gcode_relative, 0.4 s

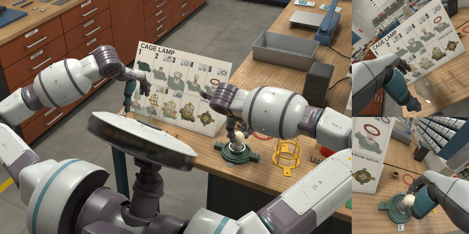R 706 -55 95, 0 3 -100, 91 -42 -1, 34, tips 22 32 153, 34 86 154, 8 87 154. L 677 358 145, 1 0 -100, -100 1 -1, 103, tips 21 4 154, 34 -119 155, 9 -119 154. Base. Camera -391 -361 1021, 71 36 -60, 45 -89 -1

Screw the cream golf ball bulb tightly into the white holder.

T1 G91 G1 X0.2 Y0.4 Z-2.6 A-0.5 B0.1 C-45.6 S19.9
